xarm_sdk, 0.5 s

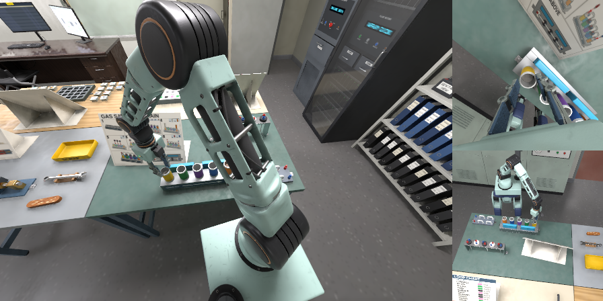R 417 292 163, 0 0 -100, 77 -64 -1, 44. Base. Head -16 52. Camera -8 114 754, 59 -17 -79, -28 -96 0
arm.set_servo_cartesian([417.3, 291.9, 163.2, -179.7, -0.1, 50.2])
arm.set_gripper_position(271)
base.move(0.0, 0.0, 0.0)
head.move(-16.0, 51.9)

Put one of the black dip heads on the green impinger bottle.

arm.set_servo_cartesian([422.2, 285.3, 189.5, -179.7, 0.0, 50.2])
arm.set_gripper_position(365)
base.move(0.1, 0.2, 0.0)
